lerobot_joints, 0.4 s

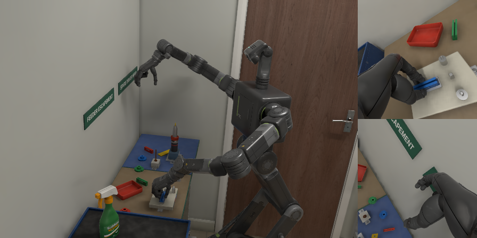R joints 121 67 -92 95 89 -82 25, 484 -373 485, 0 0 -100, 100 6 0, 80, tips 15 -2 124, 24 91 126, 6 96 125, -10 40 67, -21 39 60. L joints 70 30 -103 89 39 -40 67, 504 61 48, -5 -10 -99, -94 34 1, 12, tips 15 -23 125, 24 -48 125, 6 -51 124, -10 -43 56, -22 -42 51. Torso joints 372. Base. Camera 899 1495 1059, -29 -88 -38, -96 29 5
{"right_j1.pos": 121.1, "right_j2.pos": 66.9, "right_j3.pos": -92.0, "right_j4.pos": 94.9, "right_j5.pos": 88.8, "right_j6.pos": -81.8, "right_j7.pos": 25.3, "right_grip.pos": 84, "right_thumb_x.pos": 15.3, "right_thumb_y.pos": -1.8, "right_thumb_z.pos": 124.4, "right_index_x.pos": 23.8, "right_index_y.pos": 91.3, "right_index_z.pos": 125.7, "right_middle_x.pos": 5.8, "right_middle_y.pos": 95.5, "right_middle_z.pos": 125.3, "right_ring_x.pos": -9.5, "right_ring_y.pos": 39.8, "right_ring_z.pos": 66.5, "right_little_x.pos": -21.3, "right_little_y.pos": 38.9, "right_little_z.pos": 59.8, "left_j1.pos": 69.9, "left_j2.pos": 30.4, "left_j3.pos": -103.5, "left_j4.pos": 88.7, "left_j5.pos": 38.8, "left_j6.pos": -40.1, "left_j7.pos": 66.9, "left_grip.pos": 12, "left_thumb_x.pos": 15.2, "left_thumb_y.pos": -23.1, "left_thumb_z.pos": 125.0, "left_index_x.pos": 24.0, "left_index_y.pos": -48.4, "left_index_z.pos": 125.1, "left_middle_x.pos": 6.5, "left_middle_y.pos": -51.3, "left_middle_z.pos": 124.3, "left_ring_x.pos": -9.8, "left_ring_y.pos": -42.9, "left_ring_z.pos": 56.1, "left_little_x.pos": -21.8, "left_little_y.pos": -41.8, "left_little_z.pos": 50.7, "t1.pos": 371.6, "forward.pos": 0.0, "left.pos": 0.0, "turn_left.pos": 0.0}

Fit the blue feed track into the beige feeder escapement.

{"right_j1.pos": 109.2, "right_j2.pos": 73.3, "right_j3.pos": -93.4, "right_j4.pos": 99.6, "right_j5.pos": 88.2, "right_j6.pos": -67.7, "right_j7.pos": 15.3, "right_grip.pos": 46, "right_thumb_x.pos": 15.2, "right_thumb_y.pos": 18.2, "right_thumb_z.pos": 124.3, "right_index_x.pos": 23.9, "right_index_y.pos": 76.6, "right_index_z.pos": 125.6, "right_middle_x.pos": 6.8, "right_middle_y.pos": 76.4, "right_middle_z.pos": 125.3, "right_ring_x.pos": -9.5, "right_ring_y.pos": 39.8, "right_ring_z.pos": 66.3, "right_little_x.pos": -21.0, "right_little_y.pos": 38.9, "right_little_z.pos": 59.5, "left_j1.pos": 69.6, "left_j2.pos": 31.5, "left_j3.pos": -103.2, "left_j4.pos": 90.7, "left_j5.pos": 37.7, "left_j6.pos": -40.9, "left_j7.pos": 67.7, "left_grip.pos": 32, "left_thumb_x.pos": 15.7, "left_thumb_y.pos": -16.5, "left_thumb_z.pos": 124.4, "left_index_x.pos": 23.5, "left_index_y.pos": -65.7, "left_index_z.pos": 124.9, "left_middle_x.pos": 6.5, "left_middle_y.pos": -65.8, "left_middle_z.pos": 124.8, "left_ring_x.pos": -9.8, "left_ring_y.pos": -41.4, "left_ring_z.pos": 59.1, "left_little_x.pos": -21.3, "left_little_y.pos": -39.8, "left_little_z.pos": 52.7, "t1.pos": 371.2, "forward.pos": 0.1, "left.pos": -0.1, "turn_left.pos": 0.0}
